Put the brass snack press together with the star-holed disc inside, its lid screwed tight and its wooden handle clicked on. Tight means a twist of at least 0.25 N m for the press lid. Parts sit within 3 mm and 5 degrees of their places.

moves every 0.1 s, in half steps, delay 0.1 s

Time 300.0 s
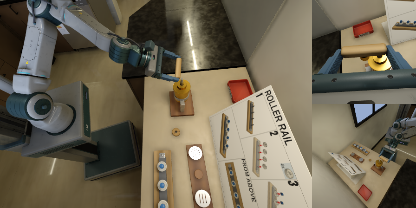C562 R507613346587550499492512401089e385568395

R518500485
hold
hold
R499500498500500500500
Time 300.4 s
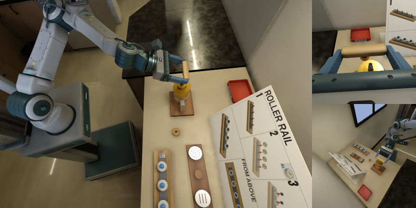C562 R513612343588547501501500400089e392573395

hold
hold
R485504488
R473510480
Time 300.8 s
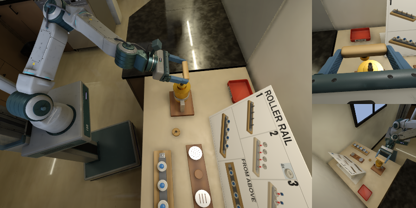C562 R513613342588547501501500400089e392573395

R477512483
R493512494e502514506
R504512499
R504510499
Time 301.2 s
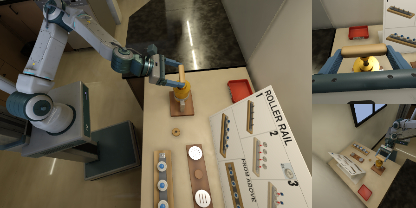C562 R509615340588547501501500400089e391575396

R500508500
R498510501
hold
hold
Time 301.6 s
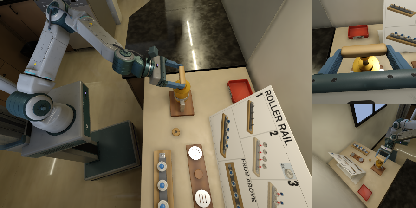C562 R509617340588547501501500400089e392576396

R499500498
hold
hold
R500510500
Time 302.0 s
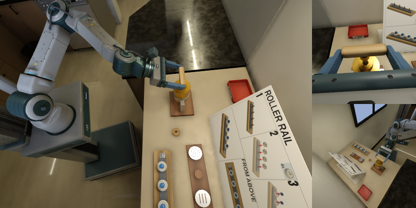C562 R509617339588547501501500400089e392577396

R500520500
R500518500
hold
hold
